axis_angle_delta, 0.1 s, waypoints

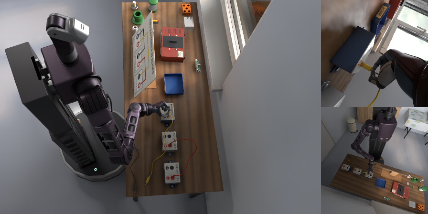R 418 -197 86, 58 -73 -35, 78 63 -2, 0, tips 14 30 90, 16 41 91, 5 38 52, -9 36 47, -18 35 42. Base. Camera 57 -622 1503, 22 31 -92, 90 -43 7

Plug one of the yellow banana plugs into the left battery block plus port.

position: 0.0 0.0 -0.2; rotation: -0.84 -0.41 0.35 0.1; thumb: 0.0 0.0 -0.2; index: -0.1 0.5 -0.2; middle: 0.0 -0.1 0.6; ring: 0.0 -0.1 0.3; little: 0.1 -0.1 0.3
base: 0.0 0.0 0.0
